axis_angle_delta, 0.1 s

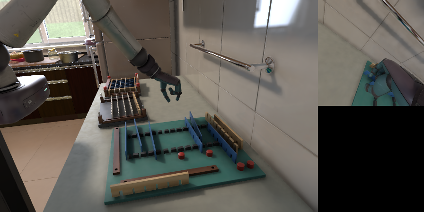R 638 149 116, 10 0 -100, 99 -5 10, 11, tips 15 28 124, 15 65 125, 7 43 74, -10 40 65, -21 39 59. Base. Camera 490 -651 437, 10 91 -40, 99 -13 -6

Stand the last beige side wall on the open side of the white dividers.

position: 5.2 -5.8 -0.3; rotation: -0.02 0.09 -1.00 0.9; gripper: 1.2; thumb: 0.0 0.0 0.0; index: 0.0 0.0 0.0; middle: 0.0 0.0 0.0; ring: 0.0 0.0 0.0; little: 0.0 0.0 -0.1
base: 0.0 0.0 0.0
